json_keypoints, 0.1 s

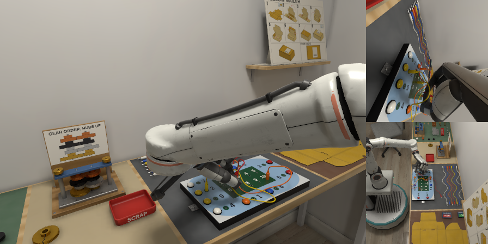R 498 -69 74, -26 -72 -64, 91 -41 9, 0, tips 25 53 155, 26 77 157, 9 64 89, -15 61 79, -31 59 72. Base. Camera 91 312 419, 84 -45 -31, -48 -88 -3
{"arm": {"points": [528.8, 17.3, 150.9, 488.6, -65.2, 72.9, 506.7, -73.4, 74.7], "thumb": [24.9, 53.0, 154.7], "index": [26.2, 76.9, 156.6], "middle": [9.2, 64.1, 88.7], "ring": [-14.7, 61.0, 79.1], "little": [-31.5, 59.1, 71.9]}, "base": [0.0, 0.0, 0.000]}

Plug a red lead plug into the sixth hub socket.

{"arm": {"points": [530.0, 19.4, 134.1, 488.0, -65.9, 60.2, 506.1, -74.1, 62.1], "thumb": [25.3, 57.7, 151.7], "index": [27.0, 71.5, 153.7], "middle": [9.2, 64.1, 88.6], "ring": [-14.2, 60.8, 79.2], "little": [-30.8, 59.1, 71.9]}, "base": [-0.2, -0.1, 0.000]}
